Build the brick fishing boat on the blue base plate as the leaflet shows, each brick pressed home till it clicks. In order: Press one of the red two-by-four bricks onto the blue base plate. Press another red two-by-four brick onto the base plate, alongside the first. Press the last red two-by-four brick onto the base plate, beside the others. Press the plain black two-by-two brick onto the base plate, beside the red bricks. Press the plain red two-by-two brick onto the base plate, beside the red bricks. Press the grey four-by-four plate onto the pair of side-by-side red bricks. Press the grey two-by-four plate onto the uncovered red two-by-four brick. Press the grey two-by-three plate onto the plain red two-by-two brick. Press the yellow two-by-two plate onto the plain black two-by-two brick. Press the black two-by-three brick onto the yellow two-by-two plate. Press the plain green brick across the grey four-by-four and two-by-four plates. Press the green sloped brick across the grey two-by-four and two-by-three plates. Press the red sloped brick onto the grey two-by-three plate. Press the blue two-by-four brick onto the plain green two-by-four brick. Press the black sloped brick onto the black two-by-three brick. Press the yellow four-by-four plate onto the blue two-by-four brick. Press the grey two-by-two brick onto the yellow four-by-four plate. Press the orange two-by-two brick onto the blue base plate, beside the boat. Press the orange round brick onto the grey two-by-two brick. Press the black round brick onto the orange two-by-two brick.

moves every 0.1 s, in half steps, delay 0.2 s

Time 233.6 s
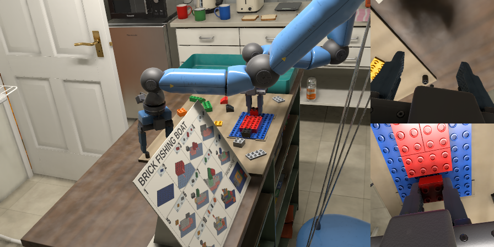C528 R547690614500600499407500538031e625641628 L457675542490600501409491460077e542615532

R500506500
R500506500
R500506500
R500508500
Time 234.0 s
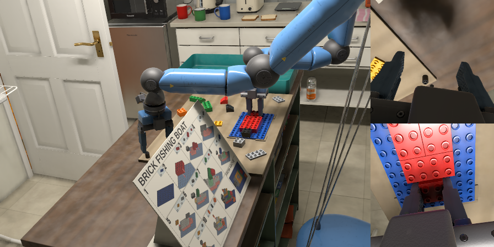C528 R547692614500600499407500538031e625641628 L457675542490600501409491460077e542615532

R500512500
R500516500
R500518500
R502518501
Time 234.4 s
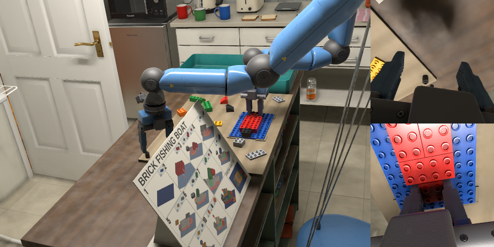C528 R547693614499600499407500538031e625641628 L457675542490600501409491460077e542615532

hold
R502510501
R502504501
hold
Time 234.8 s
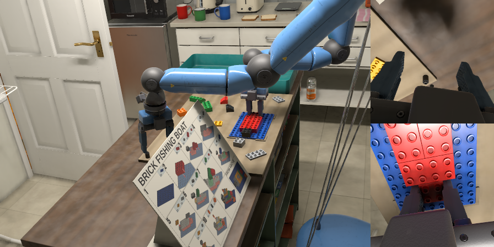C528 R547693614499600500407500538031e625641628 L457675542490599501409491460077e542615532

R502502501
hold
hold
R500502500498500499510
R500502500498500499509
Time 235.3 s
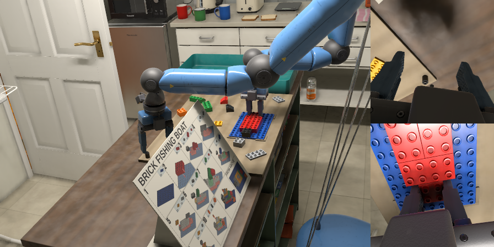C528 R547693614499600499407500538031e626641628 L457675542490600501409491460077e542615532

hold
hold
hold
hold
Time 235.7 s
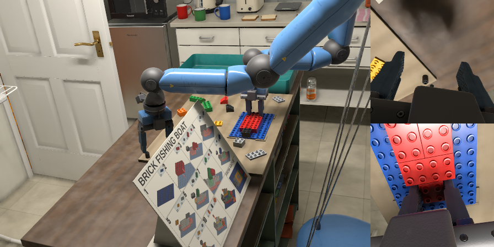C528 R547694614500600499407500538040e625641628 L457675542490600501409491460077e542615532

R502492501 L502494505500502500500
R502476501 L507488513500506500500
R505464507 L518490534498516499500
R515458519500502500500 L532500564496532498500
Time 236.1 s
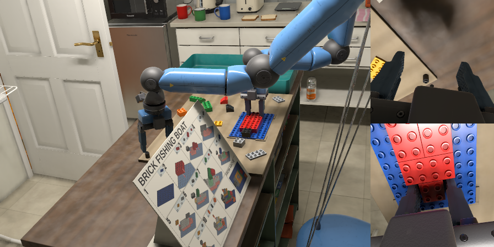C528 R547691614500600499407500538040e625641628 L457674544490600501408491462077e543615533

R534466540500504500506 L542510589495550497500
R553478563500506500500 L549516602494564495500
R567488579501508498500 L552518605496572495500
R572494584503508499500 L552518605496576495500
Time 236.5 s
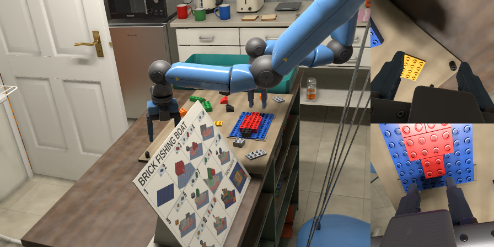C528 R554684622500600498409500541040e632642629 L466675562493600501400493497077e547618541

R572498584503510499500 L551518603496576495500
R572500582503510499500 L550518604496576494500
R571506581503508499500 L549524602498572495500
R565512579503508499500 L546530598500564496500
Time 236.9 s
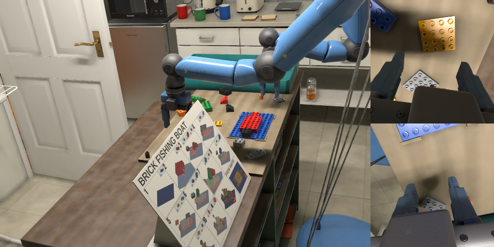C528 R569683641500600499412500547046e646641626 L477680585497600500416498553077e551618551

R551520562 L539534578500550496500
R532530539500504500500 L525536549499532497500
R516526517 L511530522500516500500
R504512505 L504514506
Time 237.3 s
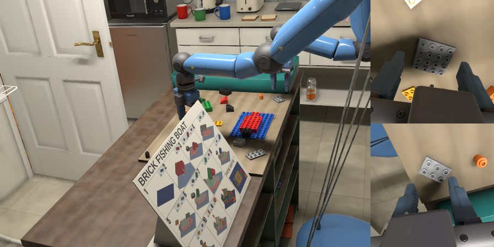C528 R581688654500600499414500551046e652639620 L485687602500600499442500581077e551614560

R500502500503500499500 L498502499
hold
hold
hold
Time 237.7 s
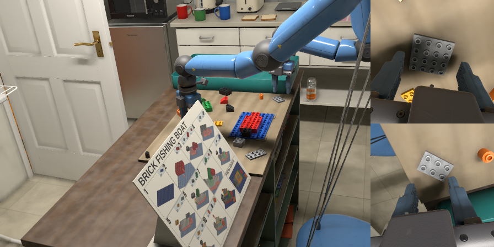C528 R581689655500600500414500551046e652639620 L485689603500600500444500583077e551614561

L503504499500504500500
L505510498501508498500
L504520497501506498500
L501528498
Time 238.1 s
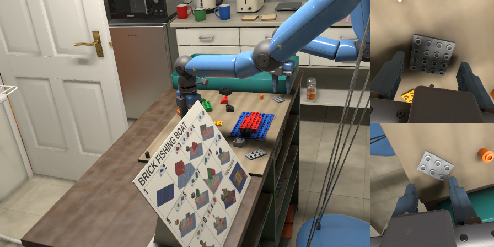C528 R581689655500600500414500551046e652639620 L486690603500600500446500584077e551614560

L500528500
L499524502499500502460
L500514500499500502460
R500500500 L502504501500500500460
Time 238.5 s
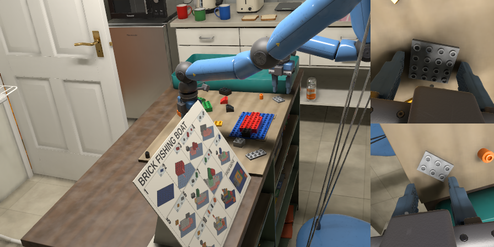C528 R581689655500600500414500551046e652639620 L486696603500600500447500585077e549611562

L500498500500500500460
L500498500500500500460
L500498500500500500490
L500496500500500500490
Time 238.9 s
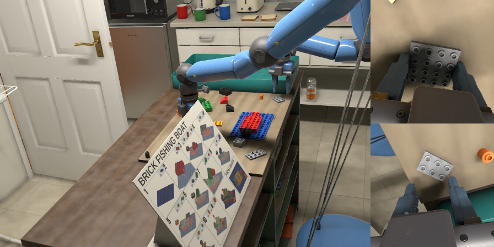C528 R581689655500600500414500551046e652639620 L486697603500600500447500585063e549611562

L505482498500498500490
L515466497500494500500
L541464494500486500500
L566466489500480500500
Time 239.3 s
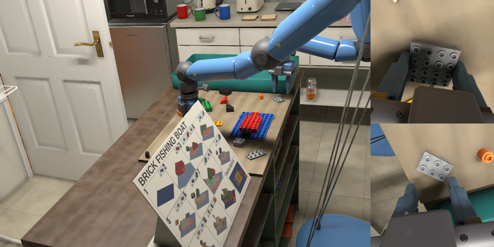C528 R581689655500600500414500551046e652639620 L487693603500600500445500584063e553615560

L586472486500474500500
L606478482501464498500
L617482482499458497500
L620484481498456499500
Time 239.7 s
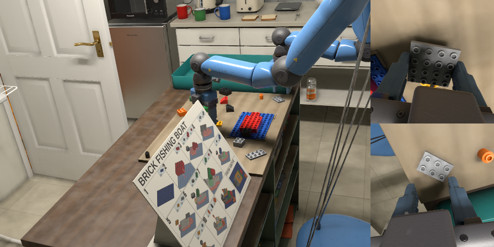C528 R581689655500600500414500551046e652639620 L505686600499600501429499571063e570629552

L619488483498458499500
L613498482501464498500
L593510485501472498500
L558524492499482497500
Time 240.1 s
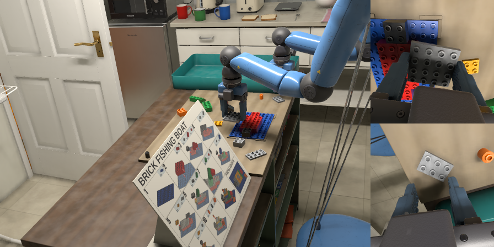C528 R581689655500600500414500551046e652639620 L531683596499600500411499546063e588638542

L526526498499490497500
L507516499500496500500
hold
hold
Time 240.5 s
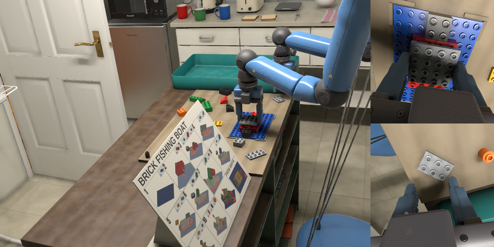C528 R581689655500600500414500551046e652639620 L539688595500600500407500538063e594640538

hold
hold
hold
L501502498
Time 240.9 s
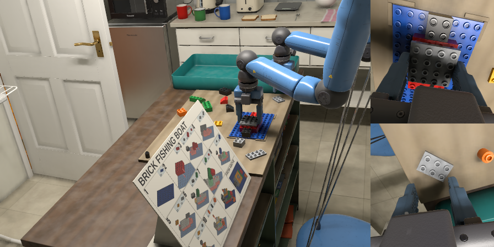C528 R581689655500600500414500551046e652639620 L539688595500600500407500538063e594640538

L501504498
L501506498
L500506500
L500504500
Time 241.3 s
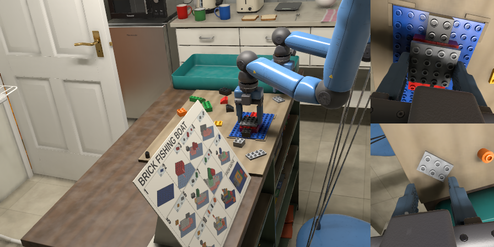C528 R581689655500600500414500551046e652639620 L539689595500600500407500538063e594640537

L500506500
L500510500
L500518500
L500526500
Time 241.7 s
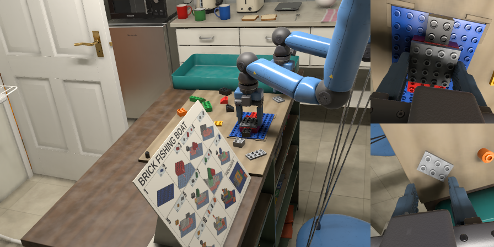C528 R581689655500600500414500551046e652639620 L539690595500600500407500538063e594640538

L501534498
L501536498
L501530498499500497500
L501512498
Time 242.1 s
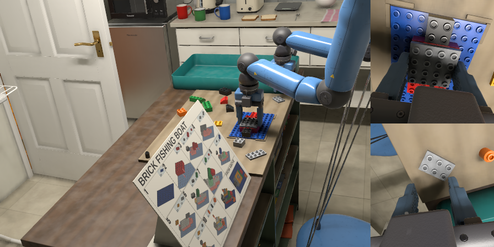C528 R582689655500600500414500551046e652639620 L539691595499600500407499538064e594640537

L501500498
L501498498
hold
L500498500
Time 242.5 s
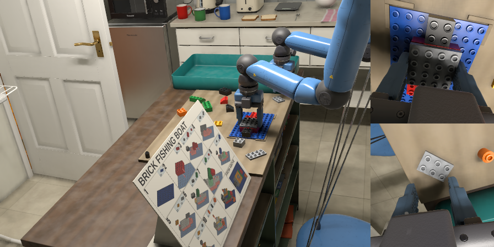C528 R581689655500600500414500551046e652639620 L539691595500600500407500538063e594640537

hold
hold
hold
L500500500
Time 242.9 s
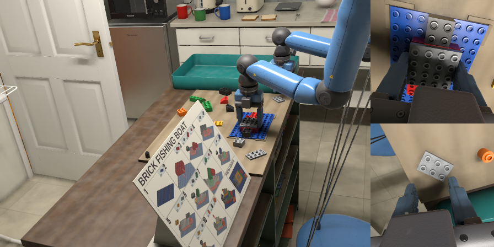C528 R581689655500600500414500551046e652639620 L539691595500600500407500538063e594640537

L500500500500500500510
L500500500500500500509
hold
hold
hold
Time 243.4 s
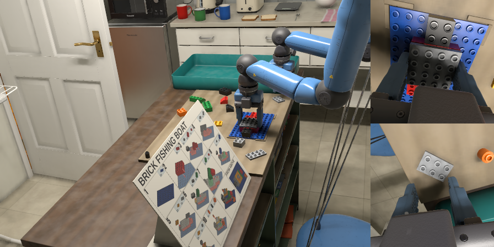C528 R581689655500600500414500551046e652639620 L539691595500600500407500538064e594640537

hold
L501498498
L501484498
L500470500
L500472500
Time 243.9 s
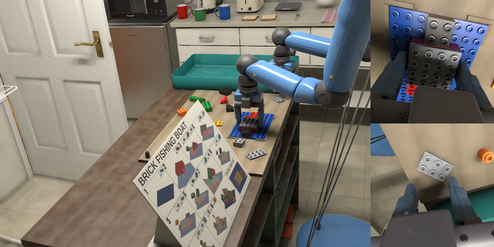C528 R581689655500600500414500551046e652639620 L539691595500600500407500538072e594640537

L501484498
hold
hold
L500500500500500500460
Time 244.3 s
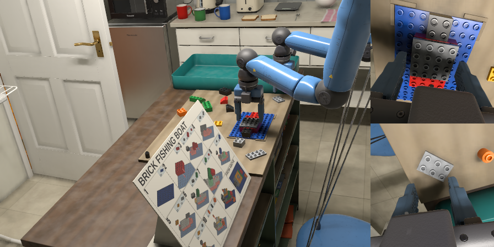C528 R581689655500600500414500551046e652639620 L539686594500600500407500538072e594640538

L500500500500500500460
L502500501500500500460
L502500501500500500460
L500500500500500500460
L500500500500500500463
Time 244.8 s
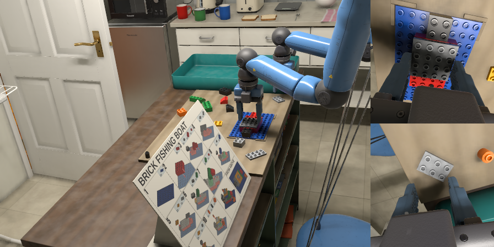C528 R581689655500600500414500551046e652639620 L539686595500600500407500538044e594640538

hold
L500498500
L500500500
L500504500
